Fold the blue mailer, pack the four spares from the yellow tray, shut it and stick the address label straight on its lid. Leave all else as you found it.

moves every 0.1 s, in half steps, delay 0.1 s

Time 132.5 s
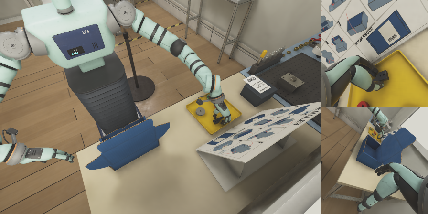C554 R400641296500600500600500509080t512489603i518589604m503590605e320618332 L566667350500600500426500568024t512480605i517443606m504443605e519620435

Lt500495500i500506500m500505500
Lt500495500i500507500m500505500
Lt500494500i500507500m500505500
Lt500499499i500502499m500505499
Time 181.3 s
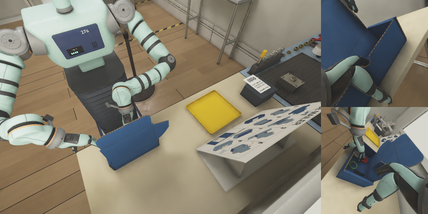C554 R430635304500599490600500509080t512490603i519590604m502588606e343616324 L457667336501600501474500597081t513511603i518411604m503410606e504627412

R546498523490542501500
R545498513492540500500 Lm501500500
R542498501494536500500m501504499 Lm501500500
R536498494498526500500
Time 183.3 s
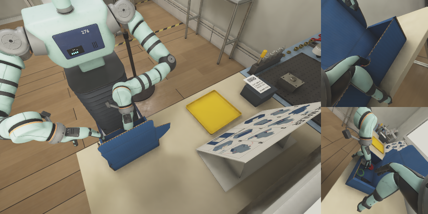C554 R428635311500600500597500523080t512489603i518589604m503590605e341616324 L458667336500600501474499597081t513510603i518411604m504410605e504627412

hold
hold
R507506524500526500500 L500470500
R515512545500552500500 L500428498
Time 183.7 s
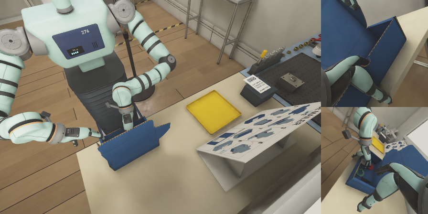C554 R428635312500600500598500520080t512489603i518589604m503590605e341616324 L458667336500600502474499597081t513510603i518411604m503410605e504627412

R519510555500560500500e499518510 L502398500504502502500m501500500
R528512556500562500500e521520509 L508394507502506502500m500498499
R547516551500562502500e552516503 L539416518500522500500
R565522546502560502500e582516503 L574444529500540500500
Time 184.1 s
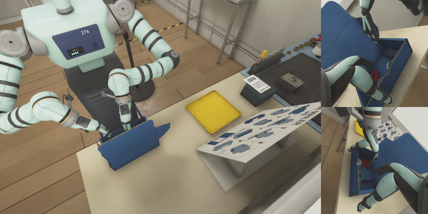C554 R434638323499600500597501474080t512489603i518589604m504590605e341619326 L459646336499600503479497598081t513511603i518411604m504411606e507618408

R577524543502560502500e599516510 L594466536500550500500
R577530539500558504500 L603476538498554502500
R558552530500544502500 L602480536498554502500
R533578522500526500500 L602482530498554502500e528482570
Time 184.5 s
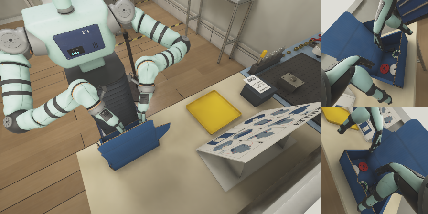C554 R450646331497600502576504436080t512489603i518589604m504590605e361622328 L480640344500600502517498599081t513511603i518411604m504410605e521611425

R511594509500512500500 L603482510502552506500e514486531
R500596502 L604484490507550510500e501486488
R496572498 L605484477509550511500
R496540500 L600486472507546512500
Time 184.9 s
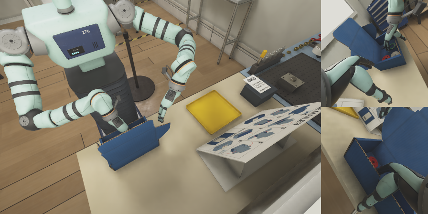C554 R453665333497600502570504429080t512489603i518589604m504590605e365631335 L504637345495600505553498585081t513511603i518411604m504410605e525607433

R496516500 L583488451504534508500
R496512502502500502500m500500501 L562492432504520504500
R496510500 L529496450
Rm501499502 L505498482
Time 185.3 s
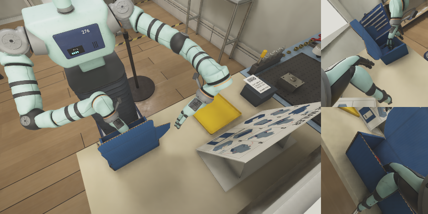C554 R453667333498600501570501429080t512489603i518589604m503590604e364632336 L520635334488599510571501571081t513511603i518411604m504410605e518600413

R496510500 L498498500500500496500
L498498502
hold
Rm501499502
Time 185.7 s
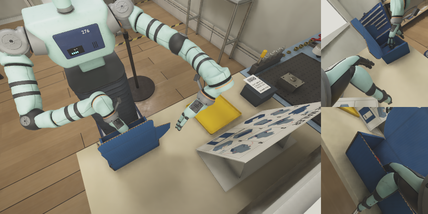C554 R453667333499600500570501429080t512489603i518589604m503590605e364632336 L521635333490599510571500570081t513511603i518411604m504410605e517599409

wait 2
L498498500
hold
L498498498
Rm501499502
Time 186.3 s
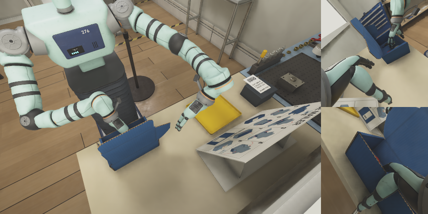C554 R453667333499600500570501429080t512489603i518589604m503590605e364632336 L520635333490599510571500570081t513511603i518411604m504410605e516599409

L498498500
hold
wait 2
Rm500499501 L467498486
L439498478500498500500
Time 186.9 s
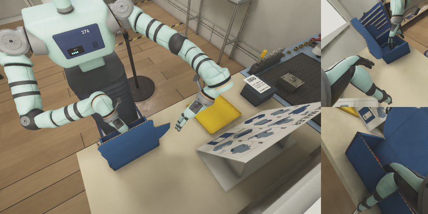C554 R453667333499600500570500429080t512489603i518589604m504590606e364632336 L520635332490599510571500570081t513511603i518411604m504410605e516599409

Rm501499500 L444498495
L461498518
L472498532496500498500
Rm500499501 L472498534494500494500
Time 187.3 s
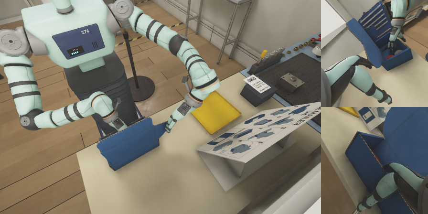C554 R453667333499600500570501429080t512489603i518589604m504590605e364632336 L509635332491599510570499571081t513511603i518411604m504410605e517602412

L466498530494502492500
L457496525492502493500
L449496517492500493500
L446496509492496493500i503498499
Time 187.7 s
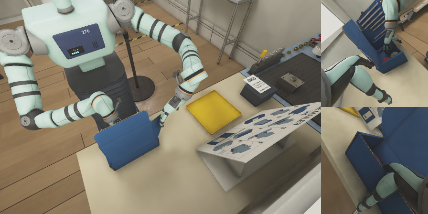C554 R453667333499600500570501429080t512489603i518589604m503589605e364632336 L502635338497600504570499571081t513511603i516413605m504410605e521605422

L446498501489486489500i503497499
L445498493487476485500i504496499
L445500487489468487500i502497499
L447498479491462489500i499500500
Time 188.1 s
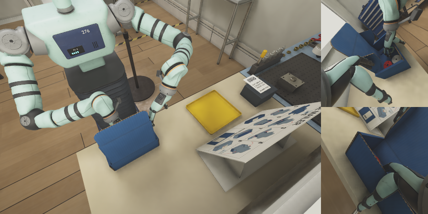C554 R453667333499600500570501429080t512489603i518589604m503590605e364632336 L492635339506600496561499579081t513511603i519411604m502412606e522607426

Rm502499502 L454498473493458490500m501497499
L464498468496460492500
L476498465498464494500m501496499
L486498463500468496500
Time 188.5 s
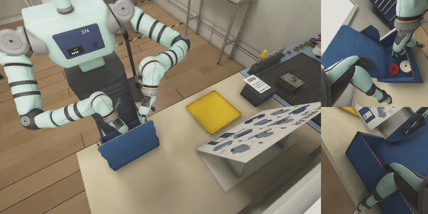C554 R453667333499600500570501429080t512489603i518589604m504590605e364632336 L482635333515599495535500594081t513511603i518412605m503412605e519607419

L494498472500482500500m501496499
L501498486
L504498494m500497499
Lm499497500
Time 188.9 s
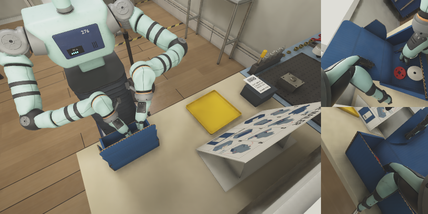C554 R453667333499600500570501429080t512489603i518589604m504590605e364632336 L480635328517599497520499598081t513511603i518412605m505410605e516607413

Rm500498501
L500498504500502500500
L503498524500518502500m498499499
L509498546502538506500
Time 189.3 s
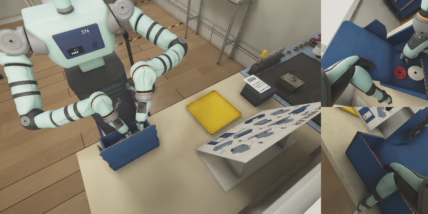C554 R453667333499600500570501429080t512489603i518589604m504590605e364632336 L481635328517599497521500598081t513511603i518412605m504409605e516607413

L515498551507546512500m499500500e523504551
L519498547509548515500e517504543
L517498545511548517500m500501500
Rm501497502 L513498541511544515500m500501500
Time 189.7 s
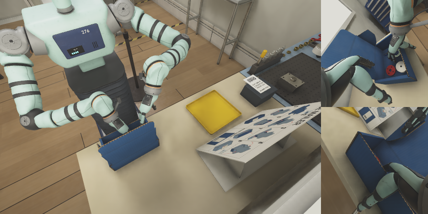C554 R453667333499600500570501429080t512489603i518589604m503590605e364632336 L483635338508600496551499586081t513511603i517412605m503409605e521608424

L506498526507526510500
L502498508504510504500m501501500
L500498500
hold
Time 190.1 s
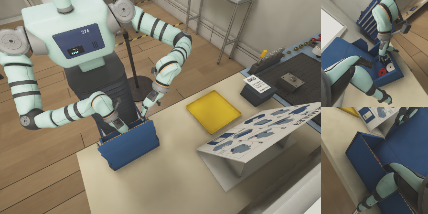C554 R453667333499600500570501429080t512489603i518589604m503590605e364632336 L485635344500600500568500574081t513511603i517412605m503410605e523607427

hold
hold
hold
hold
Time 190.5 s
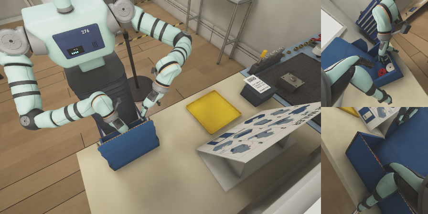C554 R453667333499600500570501429080t512489603i518589604m504590605e364632336 L485635344500600501568499573081t513511603i517412605m504410605e523607427

hold
Rm501497501
hold
R496508500 L500500500498500500500
R498478502 L504514506489506511500
R498438502 L513534511480514525500
R500408502m499500500 L519544517474518530500
R500400502m499502499e522458475 L519548517472518530500
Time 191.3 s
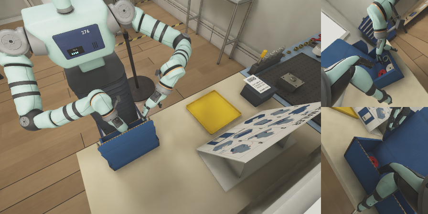C554 R453661333498600502570503429080t512489603i518589604m504587606e365630335 L486639344491599493571512569081t513511603i517412605m504410605e522613432

R500400500498500498500e522454473 L515556515474516528500
R502402494494502494500 L511564511479514523500
R505404490489506491500 L506552506487508513500
R507406488485508487500 L500532502
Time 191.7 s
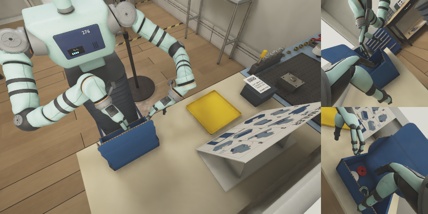C554 R454640332500600499570499429080t512489603i518589604m503589605e370621329 L490651347468592477574539555081t513511603i517412605m504410605e516628439

R509406485483508485500 L498520502500500500500
R513406483483508485500 L496518500
R519410477483508485500 L496516498m500504502
R522416469483506485500 Li501502501m500506503
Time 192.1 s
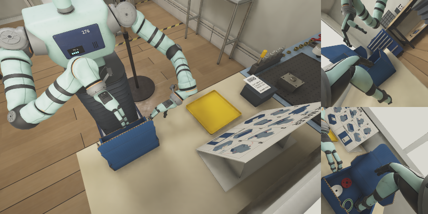C554 R457619329511599487565483426080t512489603i518589604m503589605e375612326 L490656347464590474572544553081t513511603i517409604m503406603e513631440

R529428456485506487500 Lm500507503
R537440446487504489500 Li501503501m500509503
R542464435489502491500 Li500503501m500511503
R546490427 Li500504501m499513503
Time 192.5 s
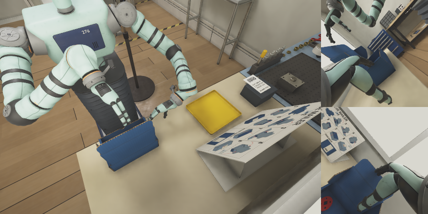C554 R464603319519595476559469425080t512489603i518589604m503589605e380603325 L490656347464589473572545553081t513511603i518409604m504403603e513631440

R546520427 Lm499514504
R544540435 Lm499516504
R529534458 Lm499517504
L496512500m499518504
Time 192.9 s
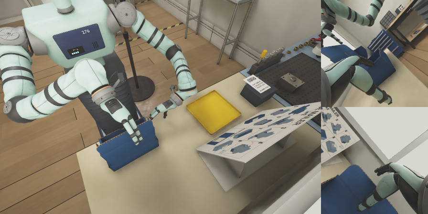C554 R475606304520594474558467426080t512489603i518589604m503589605e383600326 L490656347464589473572545553081t513511603i518410604m504404604e513631440

R500502498 Lm499519503
Li500503501m499520503
Li500503501m500521503
Lm500522503
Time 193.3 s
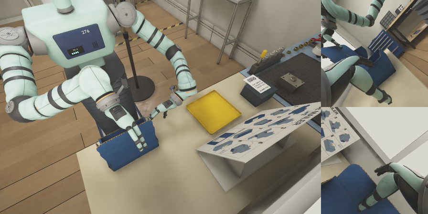C554 R476608302521594473558466426080t512489603i518589604m503589605e384601326 L490656347464589473572546552081t513510603i518411604m503405604e513631440

Lm500523503
Lm500524503
Li500504501m500525503
Li500505501
Li500505501m500526502
Li500506501m500527502
Li500507502m500527502
Li500508502
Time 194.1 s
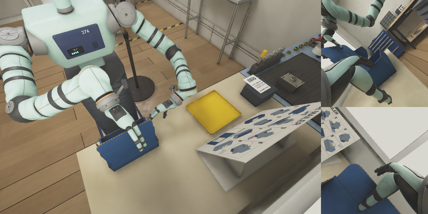C554 R476608302521594473558466426080t512489603i518589604m503589605e384601326 L490655347463589472572546552081t513510603i518413604m503407605e513631440

Li500509502m500527501
Li500510502m500528501
Li500511503
Li500512503
Lm501528500
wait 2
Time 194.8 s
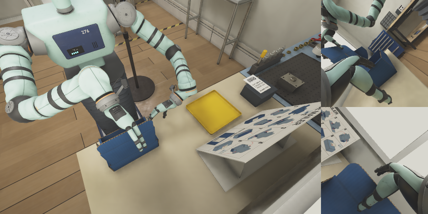C554 R476608302521594473558466426080t512489603i518589604m503589605e384601326 L490655347463589472572546552081t513510603i517416606m503410605e513631440

hold
R496528500
R492556504498500498500e478530499 Lm500526501
R481544523496500496500
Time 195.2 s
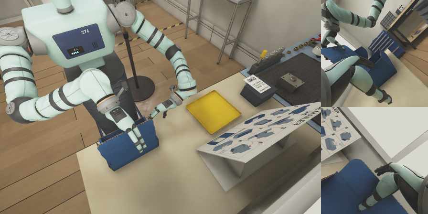C554 R476612302521594473558466426080t512489603i518589604m503589605e383602326 L490655347463589472572546552081t513510603i518416606m503411605e513631440

R473522542496500496500
R476512540494500496500
R486510529494500494500 Lm501525501
R491510519487500491500
